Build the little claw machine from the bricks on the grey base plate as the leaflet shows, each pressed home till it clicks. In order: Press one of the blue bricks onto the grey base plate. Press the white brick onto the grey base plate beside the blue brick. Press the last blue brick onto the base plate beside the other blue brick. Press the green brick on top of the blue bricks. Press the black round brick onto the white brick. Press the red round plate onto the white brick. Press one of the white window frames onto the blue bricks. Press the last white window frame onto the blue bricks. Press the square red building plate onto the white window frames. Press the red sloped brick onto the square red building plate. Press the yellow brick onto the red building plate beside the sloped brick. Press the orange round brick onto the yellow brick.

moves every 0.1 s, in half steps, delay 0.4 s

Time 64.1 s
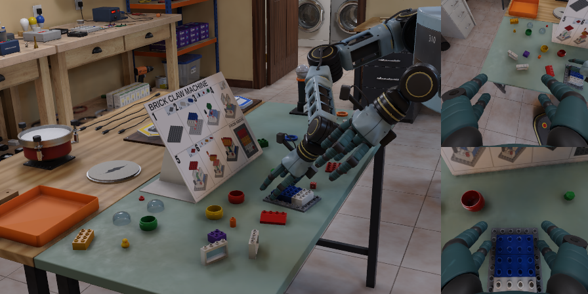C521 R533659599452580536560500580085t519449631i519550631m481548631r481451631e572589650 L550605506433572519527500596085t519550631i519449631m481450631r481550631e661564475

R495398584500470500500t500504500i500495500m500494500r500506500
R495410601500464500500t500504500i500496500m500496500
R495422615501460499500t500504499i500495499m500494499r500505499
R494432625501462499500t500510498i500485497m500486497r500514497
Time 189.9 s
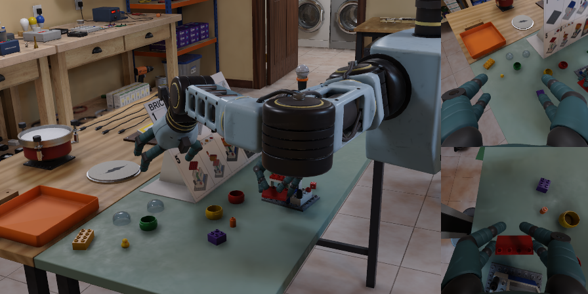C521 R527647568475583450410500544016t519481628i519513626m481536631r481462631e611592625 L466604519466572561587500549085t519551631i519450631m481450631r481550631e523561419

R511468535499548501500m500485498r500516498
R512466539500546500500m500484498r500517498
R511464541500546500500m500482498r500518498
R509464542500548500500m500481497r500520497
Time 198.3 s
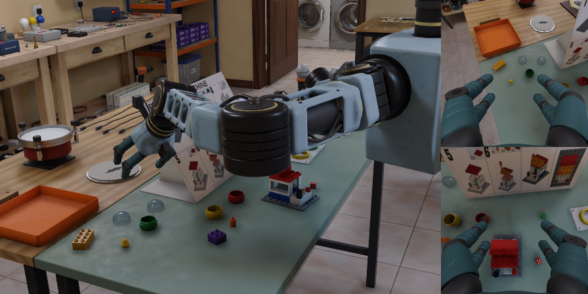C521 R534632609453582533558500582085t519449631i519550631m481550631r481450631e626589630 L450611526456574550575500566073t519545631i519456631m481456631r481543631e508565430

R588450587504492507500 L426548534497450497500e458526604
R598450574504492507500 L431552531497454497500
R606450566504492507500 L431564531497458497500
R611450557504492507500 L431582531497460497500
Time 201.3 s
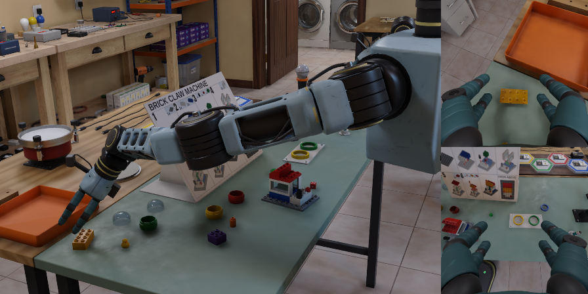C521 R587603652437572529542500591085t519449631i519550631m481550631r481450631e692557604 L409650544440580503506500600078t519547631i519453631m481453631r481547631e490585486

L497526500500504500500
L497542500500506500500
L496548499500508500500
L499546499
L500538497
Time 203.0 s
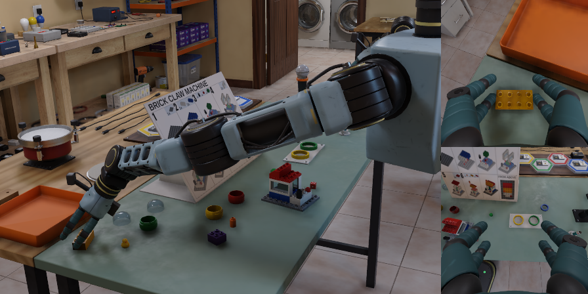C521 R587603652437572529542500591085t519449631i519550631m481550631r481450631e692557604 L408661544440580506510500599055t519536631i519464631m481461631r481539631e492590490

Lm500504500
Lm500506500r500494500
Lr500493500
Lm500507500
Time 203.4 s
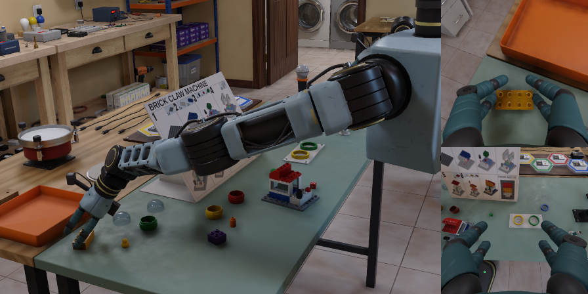C521 R587603652437572529542500591085t519449631i519550631m481550631r481450631e692557604 L408661544440580506510500599028t519526629i519481628m481463631r481538631e492590490

Lm500508500r500492500
Lr500492499
Lm500509500r500491499
Lm500510500r500490499
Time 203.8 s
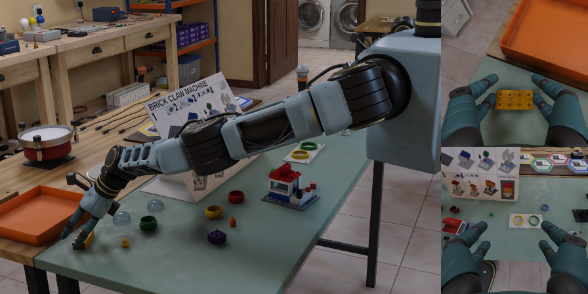C521 R587603652437572529542500591085t519449631i519550631m481550631r481450631e692557604 L408661544440580506510500599052t519534631i519466631m481462631r481538631e492590490

L503488497m500510499
L503468497m500511499r500489499
L520452505t500498500i500503500m500504500r500495500
R503498497 L550442517501502501500t500493499i500511499m500511499r500489499
L583444532500506500500t500487497i500519496m500519496r500480496
L607454542500510500500t500485496i500522494m500526494r500474494
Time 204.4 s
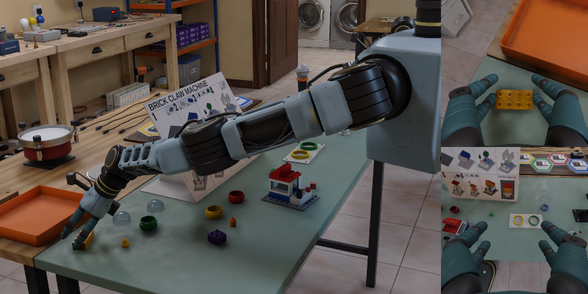C521 R587603652437572529542500591085t519449631i519550631m481550631r481450631e692557604 L408661544440580506510500599052t519534631i519466631m481462632r481538631e492590490

L620462546500514500500t500490497
L625470548500518500500t500508502i500488503m500509500r500492500
L627474547501520499500m500510500r500491500
L628478548500518497500m500511499r500489499
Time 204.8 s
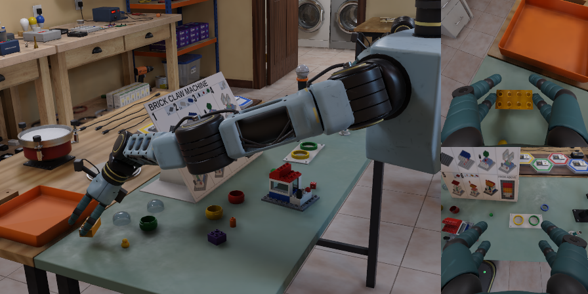C521 R587603652437572529542500591085t519449631i519550631m481550631r481450631e692557604 L415652547440580507511500599036t519528630i519475630m481462632r481537631e490586483

L628478548500516497500t500503501m500513499r500487499e499496507
L628480551500516497500m500515498r500485498e499498518
L628480551500516500500m500516498r500484498e499500527
L628480551500514500500m500517498r500483498
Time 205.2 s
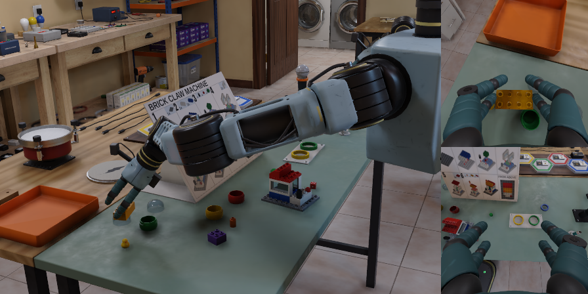C521 R587603652437572529542500591085t519449631i519550631m481550631r481450631e692557604 L435647555440579512521500598033t519527630i519478630m481462632r481538632e489585477

L630480550500514500500m500519497r500481498
L630480550501514499500m500520497r500480497
L630480550501514499500m500521496r500479497
L628480551499514499500m500523496r500478496
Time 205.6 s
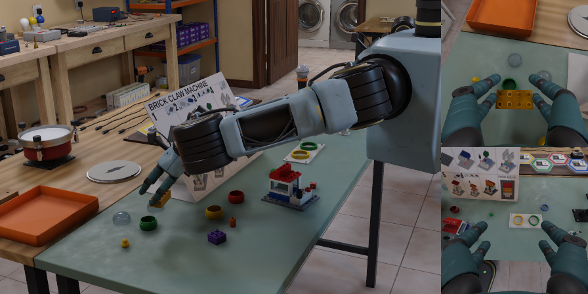C521 R587603652437572529542500591085t519449631i519550631m481550631r481450631e692557604 L456643563442580518530500595043t519530631i519471631m481463632r481537632e489584478

L627478550499514499500m500524495r500477496
L627478550500514500500m500525495r500475495
L627478550500514500500m500526495r500474495
L627480550501516499500m500527494r500473494e527496584
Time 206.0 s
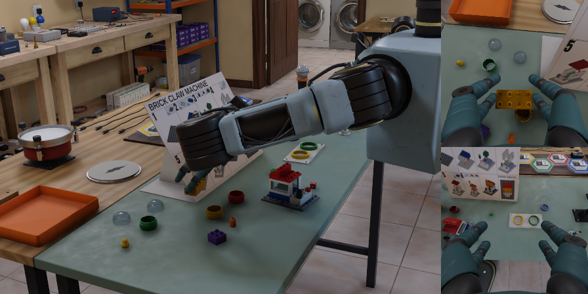C521 R587603652437572529542500591085t519449631i519550631m481550631r481450631e692557604 L478640572444579523537500593043t519530631i519470631m481463632r481537632e490586486

L625480548501518499500m500529494r500472494e530484587
L624482547501522499500m500530493r500470493e530466587
L615486541500522500500m500531492r500469492e533466581
L598490536500516500500m500532492r500468492
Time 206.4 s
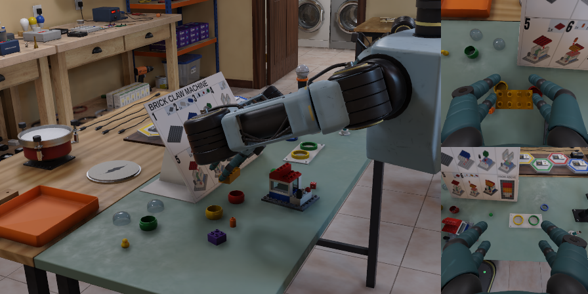C521 R587603652437572529542500591085t519449631i519550631m481550631r481450631e692557604 L500636581446580527545500589043t519530631i519470631m481463632r481537632e493588498

L584494531m500533491r500467491
L573498525500504497500m500534491r500466491e538486556
L563504521500504497500m500535490r500465490e535482550
L550512517m500536489r500464489
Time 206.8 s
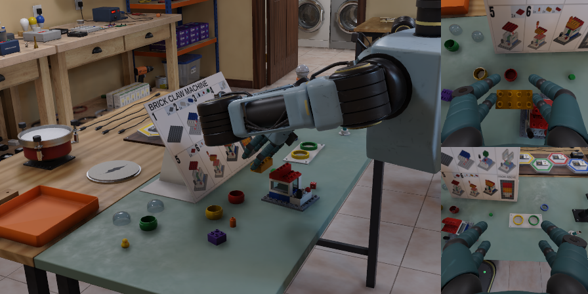C521 R587604652437572529542500591085t519449631i519550631m481550631r481450631e692557604 L521634589449579533555500584043t519530631i519470631m481463632r481537632e499584513

L536516512500504500500m500537489r500463489
L520514505m500538488r500462488
L508508500m500539487r500461487
L501504499m500540486r500460486
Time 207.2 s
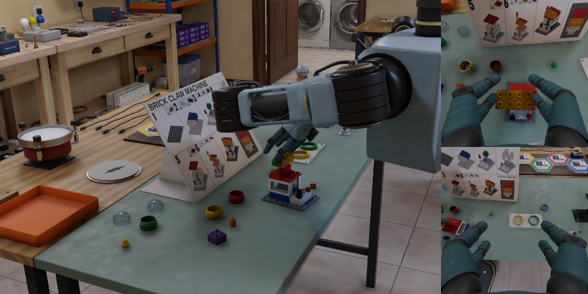C521 R587603652437572529542500591085t519449631i519550631m481550631r481450631e692557604 L534633594451580535558500581043t519530631i519470631m481463632r481537632e505582523

L500504497m500541486r500459486
Lm500542485r500458485
Lr500457485
Lm500543485
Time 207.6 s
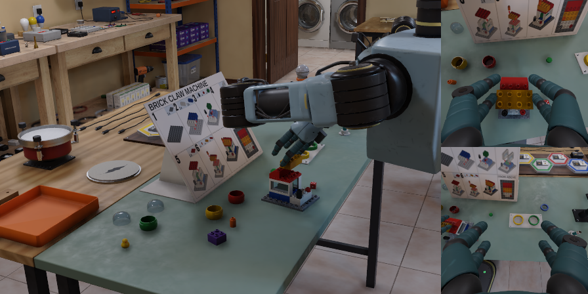C521 R587603652437572529542500591085t519449631i519550631m481550631r481450631e692557604 L538636596451580536559500581043t519530631i519470631m481463632r481537632e508582527

Lm500544484r500456484
Lr500455484
Lm500545484
hold
hold
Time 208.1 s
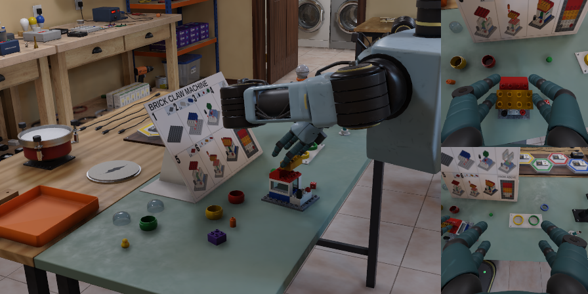C521 R587603652437572529542500591085t519449631i519550631m481550631r481450631e692557604 L538636596452580536559500580043t519530631i519470631m481464632r481536632e508582526

L500508497
L498518496500498500500
L497524497
L497524497
L499518499
L499512499
L500506497
L500504497
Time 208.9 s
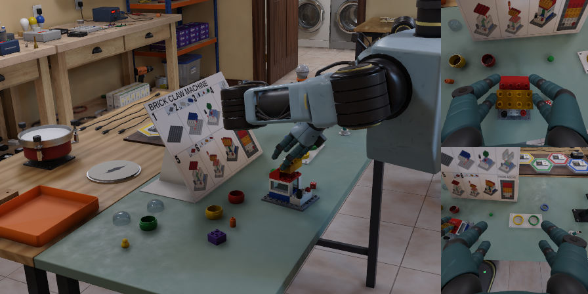C521 R587603652437572529542500591085t519449631i519550631m481550631r481450631e692557604 L538639596451580535559500581043t519530631i519470631m481464632r481536632e508583526

hold
hold
hold
hold
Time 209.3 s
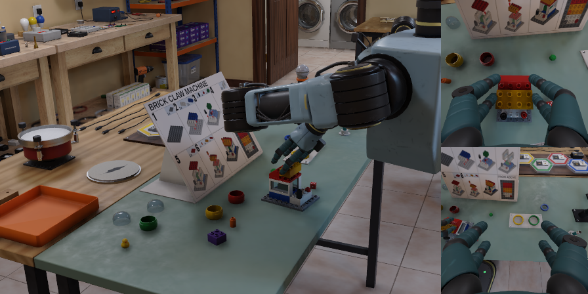C521 R587603652437572529542500591085t519449631i519550631m481550631r481450631e692557604 L538641596451580535559500581043t519530631i519470631m481464632r481536632e509584526

L500504497
L500510497
L500514497
L500516497
L500520497
L500522497
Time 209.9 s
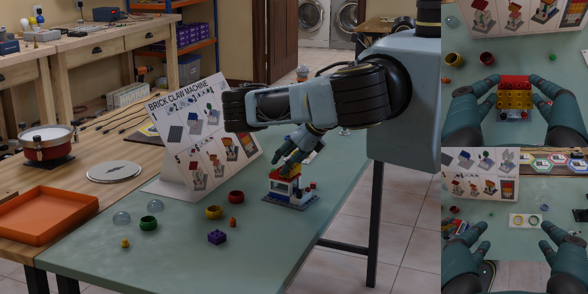C521 R587603652437572529542500591085t519449631i519550631m481550631r481450631e692557604 L538642596451580535559500581043t519530631i519470631m481464632r481536632e509584526

hold
L500520497
L500522497
hold
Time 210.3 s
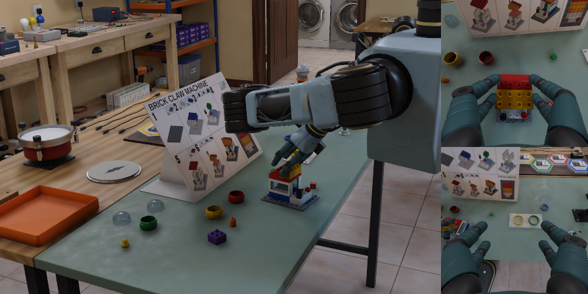C521 R588603651437572529542500591085t519449631i519550631m481550631r481450631e692557604 L538643596451580535559500581043t519530631i519470631m481464632r481536632e509585526

L500524497
hold
hold
L499522499
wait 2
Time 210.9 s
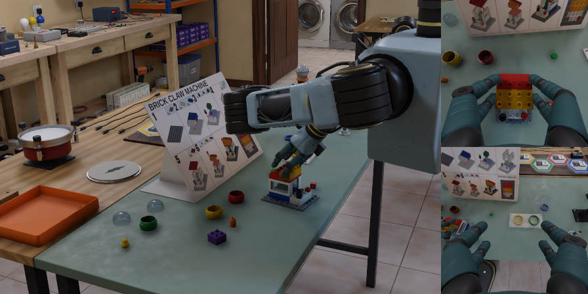C521 R588603651437572529542500591085t519449631i519550631m481550631r481450631e692557605 L538644596451580535559500581043t519530631i519470631m481463632r481536631e509585526

L499498499t500508500i500492500m500539488r500462488
Lt500520500i500480500m500528495r500473495
L499498499t500519500i500480500m500525496r500476496
Lm500523497r500478497
Lm500521498r500481498
Lm500518498r500483499
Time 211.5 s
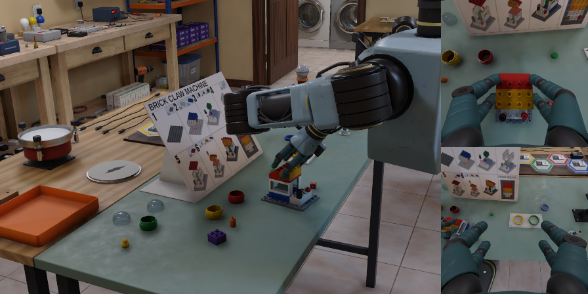C521 R588603651437572529542500591085t519449631i519550631m481550631r481450631e692557605 L538644596451580535559500581046t519532631i519469631m481463632r481536631e509586526

Lm500516498r500485499
Lm500513499r500488500
Lm500511499r500490500
Lm500508499r500493500
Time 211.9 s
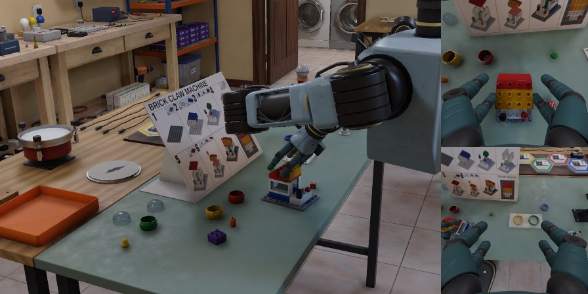C521 R587603652437572529542500591085t519449631i519550631m481550631r481450631e692557604 L538644596451580535559500581083t519550631i519450631m481463632r481537632e509585526

Lm500506500r500495500
Lm500503500r500497500
Lm500501500r500500499
Lm500499500r500502500
Lm500496499r500504499
Lm500494499r500506499
Lm500492499r500509499
L501496496m500492499r500508499
L501486496m500493500r500506500
L500476497
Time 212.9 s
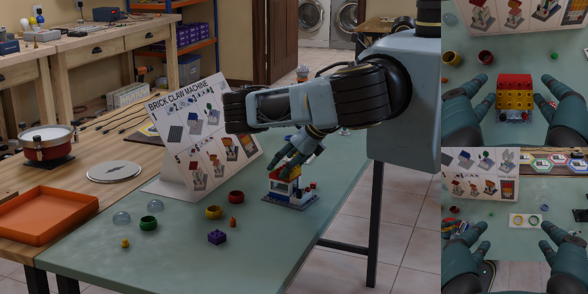C521 R587603652437572529542500591085t519449631i519550631m481550631r481450631e692557604 L538644596451580535559500581085t519550631i519449631m481460632r481541632e509585526

L500470497r500502500
L500470497
L500478497
hold
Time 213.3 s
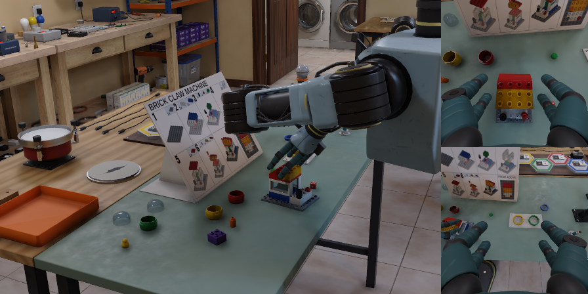C521 R587603652437572529542500591085t519449631i519550631m481550631r481450631e692557604 L538643596451580535559500581085t519550631i519449631m481451631r481549631e509585526

hold
hold
hold
Lt500501500i500499500m500499500r500501500
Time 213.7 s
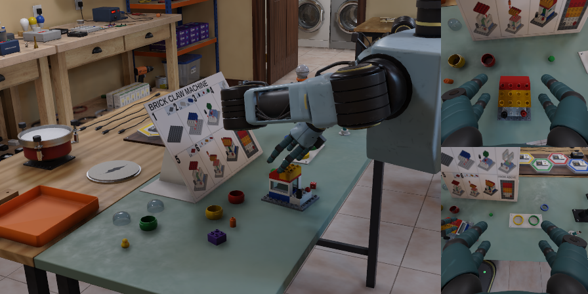C521 R587603652437572529542500591085t519449631i519550631m481550631r481450631e692557604 L538639596451580535559500581085t519550631i519449631m481449631r481550631e508583526

Lt500505500i500495500m500495500r500505500
Lt500510500i500490500m500490500r500510500
Lt500513500i500487500m500487500r500513500
Lt500511500i500489500m500489500r500511500
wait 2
Lr500501500
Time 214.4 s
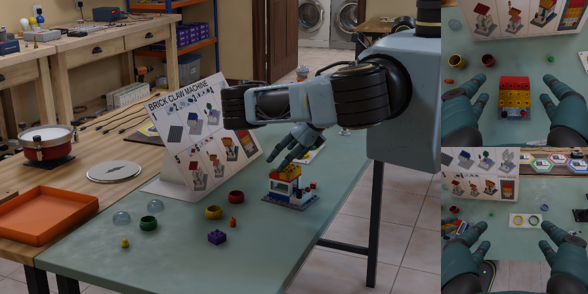C521 R587603652437572529542500591085t519449631i519550631m481550631r481450631e692557604 L538639596451580535559500581094t519555631i519445631m481445632r481555631e508583526

hold
L500492497t500488500i500512500m500512500r500489500
L500480497501504499500r500488500
L498466496501506499500t500490499i500510499m500510499r500489499
L497452494500510497500t500490499i500509499m500509499r500490499
L494440492499510499500t500489499i500510499m500510499r500489499
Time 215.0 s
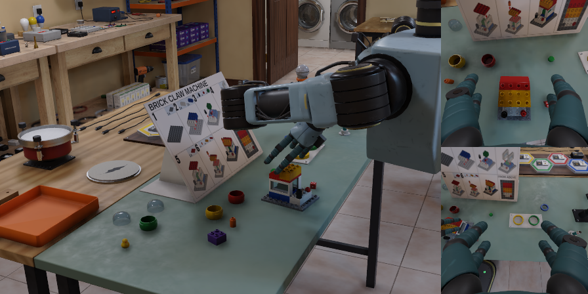C521 R587603652437572529542500591085t519449631i519550631m481550631r481450631e692557604 L538639596451580535559500581112t519566631i519434631m481434632r481566631e508583526

L490426490497514497500t500488493i500512495m500511496r500488494
L484420485497516497500t500486486i500512489m500511490r500487488
L476418479497518497500t500484483i500517483m500517483r500483483
L467422471496518496500t500487486i500514484m500515484r500486485
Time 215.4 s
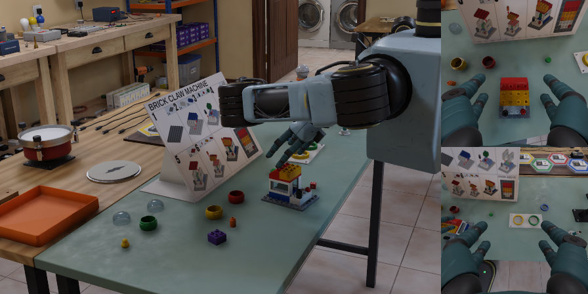C521 R587603652437572529542500591085t519449631i519550631m481550631r481450631e692557604 L538634596453580537561499579089t519552631i519447631m481447631r481552631e507581525

L457432461496518496500t500491490i500511488m500512487r500490488
L447446454496518496500t500492496i500509493m500508492r500492493
L440464447497518497500t500497498i500508496m500508495r500493496
L435486443497518497500t500496500i500503498m500502498r500497499
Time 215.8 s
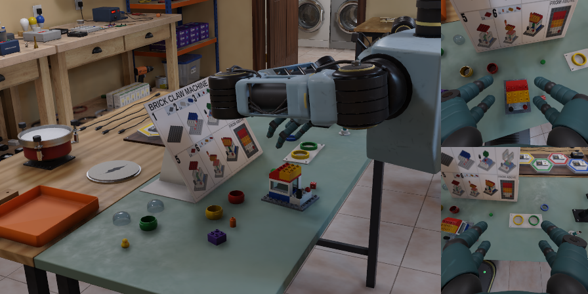C521 R587604652437572529541500591085t519449631i519550631m481550631r481450631e692557604 L536621594458582540568500573054t519534619i519463622m481462623r481536621e502574521

L435508443497518497500i500503499m500503499r500497499
L437528445494518497500t500498499i500503499m500502499r500498499
L441544449494518497500t500496498i500507497m500507497r500494497
L448556453494520497500t500500499i500501500m500502500r500499500
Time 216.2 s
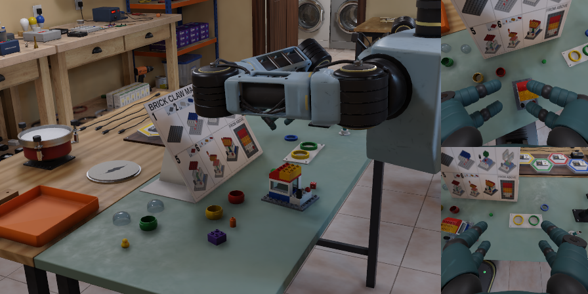C521 R587603652437572529541500591085t519449631i519550631m481550631r481450631e692557604 L528612588464583542576499565030t519523610i519476610m481476610r481524610e494569510

L454566459494520497500t500501501
L457570461496520499500
L460574464496518499500
L461574465497518497500
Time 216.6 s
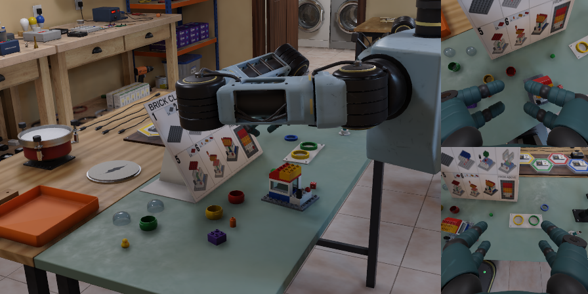C521 R587603652437572529541500591085t519449631i519550631m481550631r481450631e692557604 L517615579470585544582499557023t519520609i519480609m481479608r481521608e488571493

L464576468494520497500
L468572470494520497500
L471566472496518499500
L475556476497514497500
